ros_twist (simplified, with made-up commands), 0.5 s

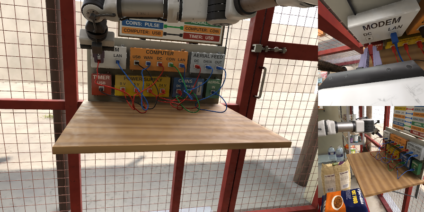R 968 -56 188, 61 -41 -68, -56 -83 -1, 12. Base. Camera 254 361 231, 65 -71 -26, -72 -69 7

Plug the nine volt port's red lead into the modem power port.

twist: {linear: {x: 0.032, y: -0.023, z: 0.000}, angular: {x: 0.00, y: 0.00, z: 0.00}}
gripper: {position: 0.000}
cmd_vel: {linear: {x: 0.000, y: 0.000}, angular: {z: 0.000}}
